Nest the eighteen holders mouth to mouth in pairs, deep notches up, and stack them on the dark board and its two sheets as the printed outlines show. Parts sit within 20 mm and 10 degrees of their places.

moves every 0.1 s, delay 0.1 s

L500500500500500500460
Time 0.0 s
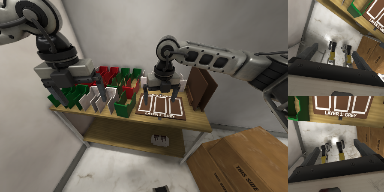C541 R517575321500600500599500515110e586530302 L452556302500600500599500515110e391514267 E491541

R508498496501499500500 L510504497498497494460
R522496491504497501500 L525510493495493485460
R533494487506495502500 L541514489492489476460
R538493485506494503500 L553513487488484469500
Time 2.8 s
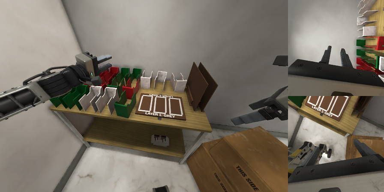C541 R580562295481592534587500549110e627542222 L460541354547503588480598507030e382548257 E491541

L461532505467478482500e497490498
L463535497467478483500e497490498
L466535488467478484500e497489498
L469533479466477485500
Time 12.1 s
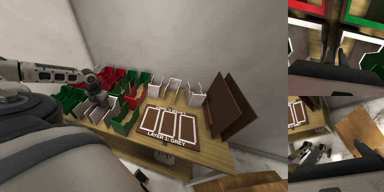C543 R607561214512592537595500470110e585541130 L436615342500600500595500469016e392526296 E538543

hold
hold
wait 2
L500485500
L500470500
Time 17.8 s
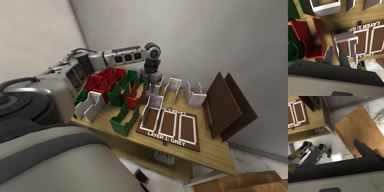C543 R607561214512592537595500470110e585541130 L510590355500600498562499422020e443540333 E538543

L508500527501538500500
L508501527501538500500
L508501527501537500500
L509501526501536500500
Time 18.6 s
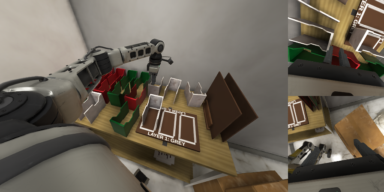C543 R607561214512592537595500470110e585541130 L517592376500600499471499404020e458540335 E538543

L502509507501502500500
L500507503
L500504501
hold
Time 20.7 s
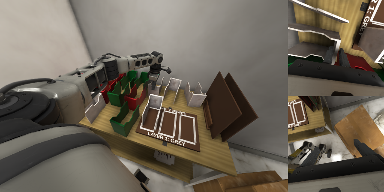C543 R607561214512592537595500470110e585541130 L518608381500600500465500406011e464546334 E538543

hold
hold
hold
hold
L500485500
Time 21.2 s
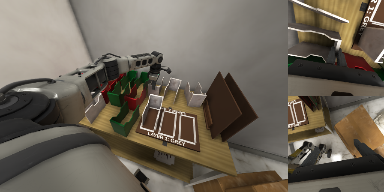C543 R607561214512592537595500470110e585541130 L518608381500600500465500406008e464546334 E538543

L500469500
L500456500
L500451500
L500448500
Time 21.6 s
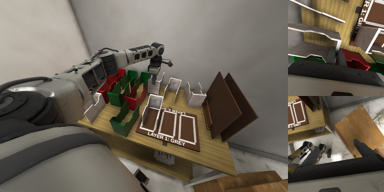C543 R607561214512592537595500470110e585541130 L518592381500600499465499406008e462539335 E538543

L500449497
L498455487e489480501
L495464475
L491477463500499500500
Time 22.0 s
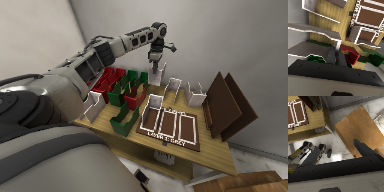C543 R607561214512592537595500470110e585541130 L517574377500600500465500406008e461532335 E538543

L490488454
L490495450500499500500
L490497449500499500500
L490497449
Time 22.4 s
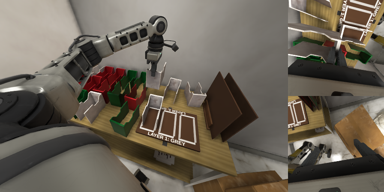C543 R607561214512592537595500470110e585541130 L512569355500600501467501406008e445532334 E538543

L490497449499499500500e480497497
L490497449e483496497
L490497449499499500500
L490497449500499500500
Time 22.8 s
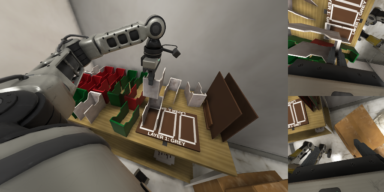C543 R607561214512592537595500470110e585541130 L508567333500600500468500405008e438531333 E538543

L490499451500499500500
L491503457
L493508465499499500500
L496510479
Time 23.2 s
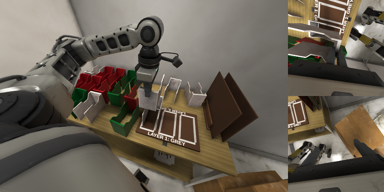C543 R607561214512592537595500470110e585541130 L504567317500600501469501405008e436531332 E538543

L499509490
L500506497
L500503499
hold
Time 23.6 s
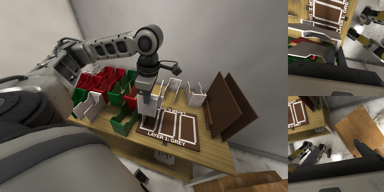C543 R607561214512592537595500470110e585541130 L503571312500600500470500405008e436533332 E538543

hold
hold
L501503500
L502509500501501499500
L502518499
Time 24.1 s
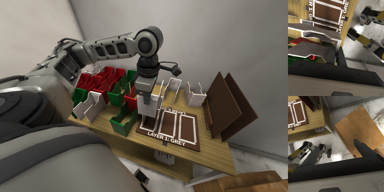C543 R607561214512592537595500470110e585541130 L504572312500600500470500405008e436533332 E538543

L500526500
L500532500
L500536500
L500538500
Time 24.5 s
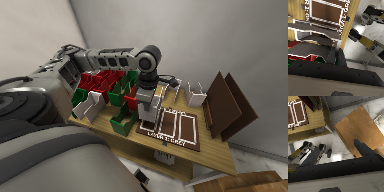C543 R607561214512592537595500470110e585541130 L504586312501600501469501405008e435539331 E538543

L500537500
L500534500e499510498
L500530500
L500522500
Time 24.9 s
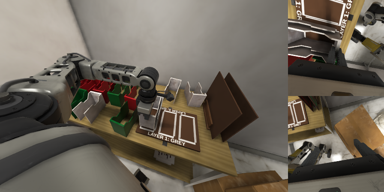C543 R607561214512592537595500470110e585541130 L504601312501600501469501405008e434544330 E538543

L500513500
L500505500
L500502500500500500511
hold
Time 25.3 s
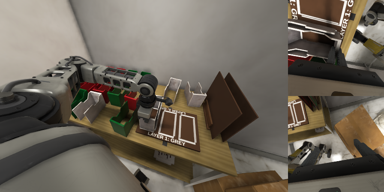C543 R607561214512592537595500470110e585541130 L504605312501600501469501405014e434546330 E538543

hold
hold
L500500500
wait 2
L500484500
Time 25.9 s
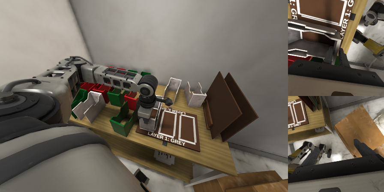C543 R607561214512592537595500470110e585541130 L504605312501600501469501405019e434546330 E538543

L497469501500499500497
L482465507500493500500
L464470514500485500500
L450482520500477500500
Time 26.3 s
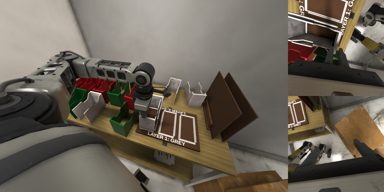C543 R607561214511592537596500470110e585541130 L498593314501600501476501403016e430541329 E538543

L443494523499472500500
L440500524499469500500
L440500524500469501500
L440500524500469501500
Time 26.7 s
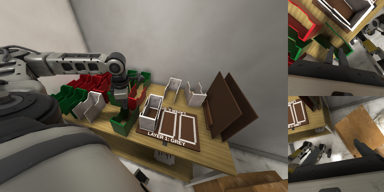C543 R607561214512592537596500470110e585541130 L474590324501600500518500402016e405533314 E538543

L440500524500469500500
L440500524500469500500e476488458
L440500524500470501500
L440500524500470501500
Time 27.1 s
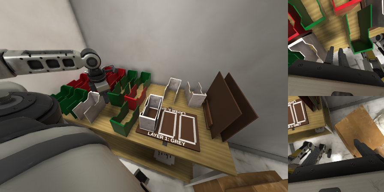C543 R607561214512592538595500470110e585541130 L445591336500600500564500424016e390525291 E538543

L440501523500469500500
L442501523500470500500
L444502523500472501500e497500491
L453505519500479501500
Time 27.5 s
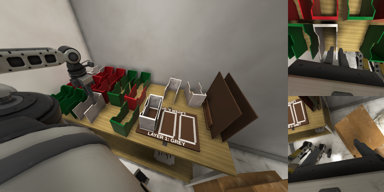C543 R607561214512592537595500470110e585541130 L420591346500600500591500459016e387522283 E538543

L464509514500487500500
L479511509500494500500
L491510504
L498507501
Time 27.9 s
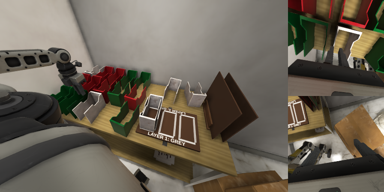C543 R607561214512592537595500470110e585541130 L409595350501600500596499471016e387523284 E538543

L499504501
hold
L500500500
hold
hold
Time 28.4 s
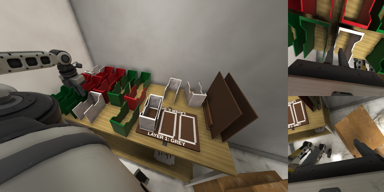C543 R607561214512592537595500470110e585541130 L409596351500600500596500471016e387523284 E538543

L500514500
L500528501
L499536501500500501500
L500534500
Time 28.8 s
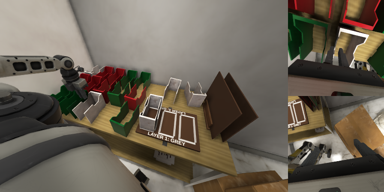C543 R607561214512592537596500470110e585541130 L409604351500600500596500471016e388523286 E538543

L500526500
L500516500
L500508500
L500503500
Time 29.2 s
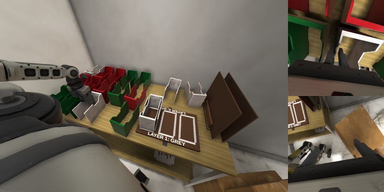C543 R607561214512592537595500470110e585541130 L409614351499600500596500470016e390525290 E538543

L500501500
hold
L500500500501500500484
hold
hold
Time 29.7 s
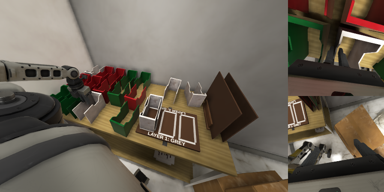C543 R607561214512592537595500470110e585541130 L409614351499600500596501470007e390525290 E538543

hold
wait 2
L500488500
L500474500e496499490
L500459500e495497486
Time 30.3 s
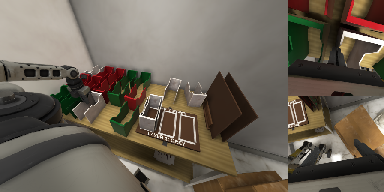C543 R607561214512592537595500470110e585541130 L409613351499600500596501471003e389524289 E538543

L500450500e495496485
L500447500e496497487
L503447500500501499500
L517453496499508499500
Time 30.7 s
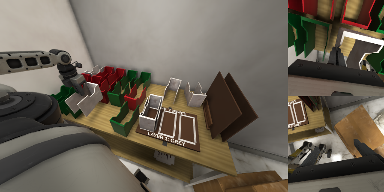C543 R607561214512592537595500470110e585541130 L409593351499600501596501470003e387523283 E538543

L534462491499517500500
L547478488500527500500
L554491487500535500500
L557497486500538500500
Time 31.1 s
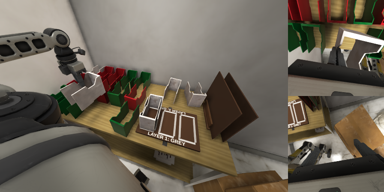C543 R607561214512592537595500470110e585541130 L424576347499600500582501443003e388523286 E538543

L557498485499539499500
L557498485499539499500
L557497485500538499500
L556497485500538500500
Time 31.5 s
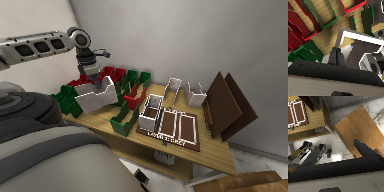C543 R607561214512592537595500470110e585541130 L446575341499600500543500410003e391525294 E538543

L556498485499538500500
L557498486499538499500
L556497486499538499500
L554497486500538499500e542511538
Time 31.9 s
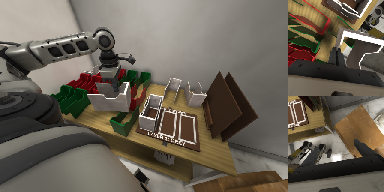C543 R607561214512592537595500470110e585541130 L470575335499600500487500401003e403531312 E538543

L552498486500538500500e545508534
L552497487500538500500e549507531
L552498487499538500500
L552497486499539499500
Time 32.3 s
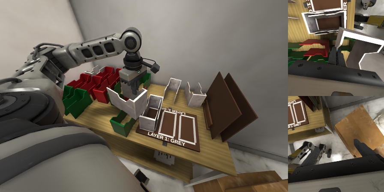C543 R607561214512592537595500470110e585541130 L496573328500600500429500429003e429536330 E538543

L551497486500539499500e553499516
L551497486500538499500e552492512
L551498486500538500500e553492508
Re500501499 L551499486500538500500e551489504
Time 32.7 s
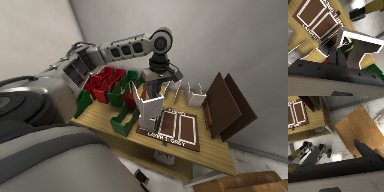C543 R607561214512592537595500470110e585541130 L516573323500600500404500473003e447536334 E538543

L549499487500536499500e548489500
L542503489500527499500e541495497
L534507491500518500500
L521509495
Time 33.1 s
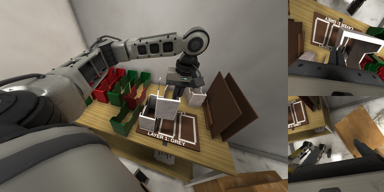C543 R607561214512592537595500470110e585541130 L538574317500600500404500526003e471532334 E538543

L509509498500502500500
L502507499
hold
L500501500
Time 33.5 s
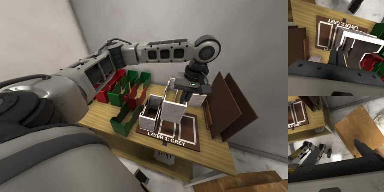C543 R607561214512592537595500470110e585541130 L542577315500600500405500531003e473534334 E538543

hold
hold
L500499500
hold
L501503501499500500500
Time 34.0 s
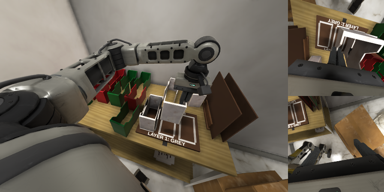C543 R607561214512592537595500470110e585541130 L542577316500600500405500531003e473534334 E538543

L501508502499500499500
L500517501
L500525500
L500532500
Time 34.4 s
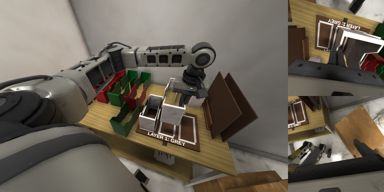C543 R607561214512592537595500470110e585541130 L543583316501600499405501531003e473536334 E538543

L500536500
L500537499
L500537499
L500534500
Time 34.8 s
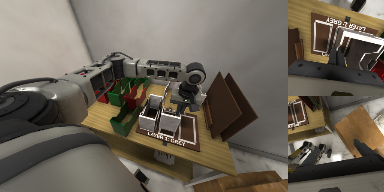C543 R607561214512592537595500470110e585541130 L543600316501600499405501531003e472545333 E538543

L500530500
L500521500
L500512500e501503499
L500505500e500500500
